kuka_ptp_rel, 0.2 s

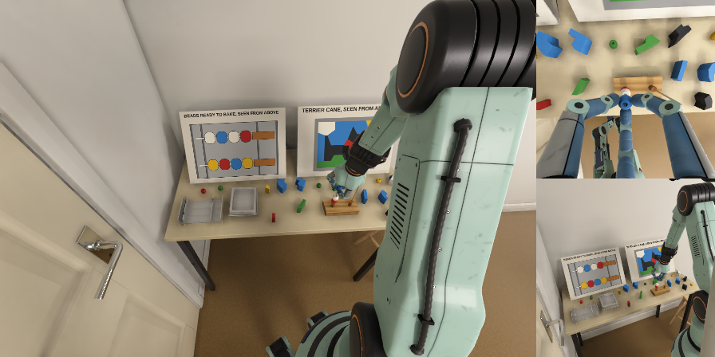R joints 38 22 123 29 15 83, 357 -281 901, 23 -12 -96, -82 -55 -13, 16, tips 0 -18 146, 14 10 146, -11 6 145. Torso joints 272. Base. Camera 42 173 1519, 58 -31 -75, -47 -88 0

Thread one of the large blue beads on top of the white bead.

PTP_REL {A1 -0.24, A2 2.80, A3 0.11, A4 6.25, A5 -2.51, A6 -6.22}
GRIP(0.4)
